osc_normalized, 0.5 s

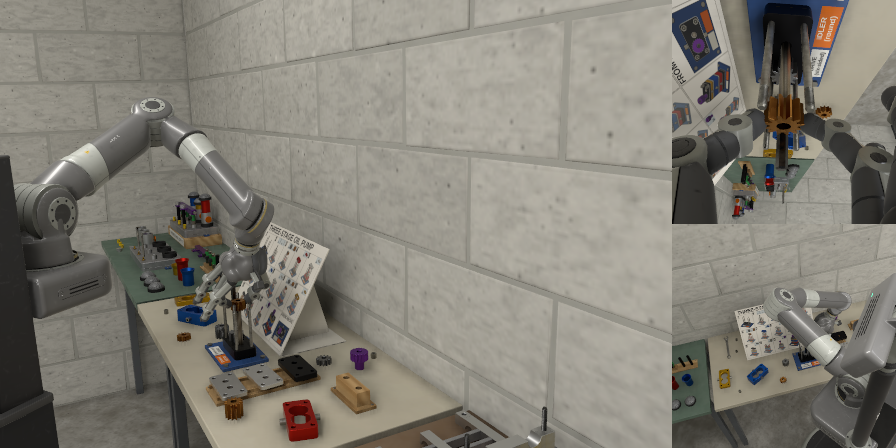R 427 -208 157, 27 42 -87, -83 55 0, 29, tips 0 -28 175, 30 94 176, 0 25 178, -30 94 176. Base. Camera -707 -1123 645, 86 47 -21, 48 -88 -3

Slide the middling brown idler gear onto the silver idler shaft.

[-0.001, 0.002, -0.211, 0.000, 0.000, 0.000, 0.81, 0.000, 0.000, 0.000, 0.000, 0.000, 0.000, 0.000, 0.000, 0.000, 0.000, 0.000, 0.000, 0.000, 0.000, 0.000]
